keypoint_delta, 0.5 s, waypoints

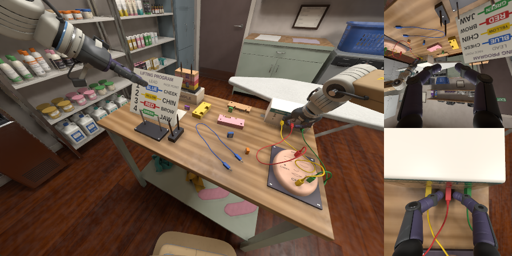R 474 414 457, 24 86 44, 88 0 -47, 18, tips 0 -17 146, 0 17 146. L -156 167 386, 56 70 45, -63 0 78, 27, tips 0 22 146, 0 -21 147. Base. Camera 460, 0 69 73, 100 0 0

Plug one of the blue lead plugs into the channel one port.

R430356409453485525477488543t500496500i500504500 L500500499497500504502500497i500499500 B500500500
